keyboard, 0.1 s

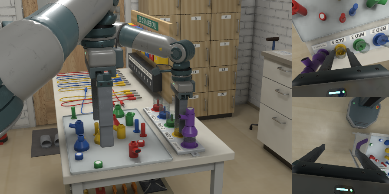R -92 289 693, 0 100 0, -22 0 97, 128. L 113 494 1181, 0 100 -1, -14 1 99, 51. Base. Camera 540, 0 31 95, 100 1 0

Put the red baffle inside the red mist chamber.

L> w1
